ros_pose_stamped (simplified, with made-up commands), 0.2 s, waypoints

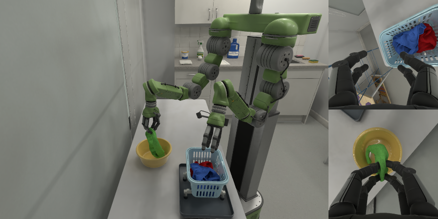R 602 -81 217, 8 5 -100, 98 17 9, 1, tips 18 -7 146, 18 10 148, -18 6 148, -18 -9 148. L 465 283 302, 40 29 -87, -67 -56 -50, 74, tips 18 45 146, 18 -45 147, -18 -45 146, -18 45 146. Base. Camera 904 804 821, -36 -82 -45, -91 41 -2
right_pose: {position: {x: 0.6023, y: -0.0808, z: 0.2168}, orientation: {x: 0.644, y: 0.763, z: 0.045, w: 0.015}}
right_gripper: {position: 0.0009}
right_thumb: {thumb_x: 0.0175, thumb_y: -0.0066, thumb_z: 0.1463}
right_index: {index_x: 0.0184, index_y: 0.0103, index_z: 0.1476}
right_middle: {middle_x: -0.0184, middle_y: 0.0063, middle_z: 0.1481}
right_ring: {ring_x: -0.0184, ring_y: -0.0092, ring_z: 0.1478}
left_pose: {position: {x: 0.4646, y: 0.2828, z: 0.3025}, orientation: {x: -0.873, y: 0.414, z: -0.121, w: 0.226}}
left_gripper: {position: 0.0740}
left_thumb: {thumb_x: 0.0181, thumb_y: 0.0451, thumb_z: 0.1464}
left_index: {index_x: 0.0184, index_y: -0.0449, index_z: 0.1466}
left_middle: {middle_x: -0.0184, middle_y: -0.0449, middle_z: 0.1465}
left_ring: {ring_x: -0.0184, ring_y: 0.0450, ring_z: 0.1464}
base: {forward: 0.0000, left: 0.0000, turn_left: 0.000}

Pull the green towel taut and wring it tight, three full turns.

right_pose: {position: {x: 0.6120, y: -0.0772, z: 0.2442}, orientation: {x: 0.773, y: 0.624, z: 0.111, w: 0.011}}
right_gripper: {position: 0.0000}
right_thumb: {thumb_x: 0.0181, thumb_y: 0.0306, thumb_z: 0.1180}
right_index: {index_x: 0.0184, index_y: -0.0426, index_z: 0.1009}
right_middle: {middle_x: -0.0184, middle_y: -0.0447, middle_z: 0.1001}
right_ring: {ring_x: -0.0184, ring_y: 0.0417, ring_z: 0.1019}
left_pose: {position: {x: 0.4764, y: 0.2940, z: 0.3020}, orientation: {x: -0.751, y: 0.566, z: -0.056, w: 0.334}}
left_gripper: {position: 0.0746}
left_thumb: {thumb_x: 0.0181, thumb_y: 0.0454, thumb_z: 0.1464}
left_index: {index_x: 0.0184, index_y: -0.0453, index_z: 0.1466}
left_middle: {middle_x: -0.0184, middle_y: -0.0453, middle_z: 0.1465}
left_ring: {ring_x: -0.0184, ring_y: 0.0454, ring_z: 0.1464}
